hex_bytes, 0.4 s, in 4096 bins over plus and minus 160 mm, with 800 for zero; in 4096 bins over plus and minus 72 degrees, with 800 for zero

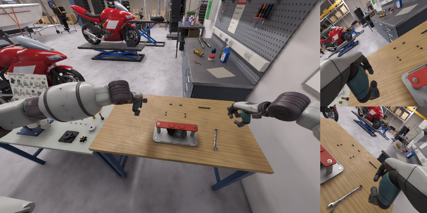R 426 492 387, 1 100 0, -14 0 99, 8, tips 24 38 133, 26 78 135, 9 54 93. L -131 483 463, 1 100 1, -7 1 -100, 13, tips 24 -35 134, 26 -82 136, 8 -54 93. Base. Camera 671, 0 70 72, 100 0 0

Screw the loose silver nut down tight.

800800800800800800ED08008008008008008008008008007307C083B8017FF770E36800800800800800800800800800800800800
